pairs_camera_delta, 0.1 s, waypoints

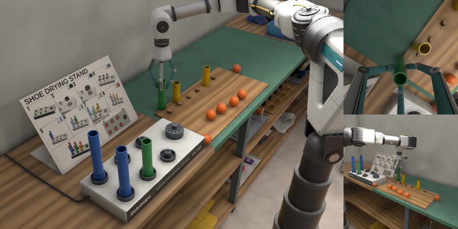R -43 -117 1539, -1 81 58, 86 31 -41, 30, tips 0 -22 200, 18 10 200, -20 12 199. Base. Camera 1742, 1 -81 -58

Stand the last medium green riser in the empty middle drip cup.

position x=+0 y=+0 z=+0 rotation rx=+0.0 ry=-0.5 rz=-0.2 grip=-19 thumb thumb_x=+0 thumb_y=+16 thumb_z=-5 index index_x=-19 index_y=-11 index_z=-7 middle middle_x=+16 middle_y=-9 middle_z=-6 | base forward=+0 left=+0 turn_left=+0.0
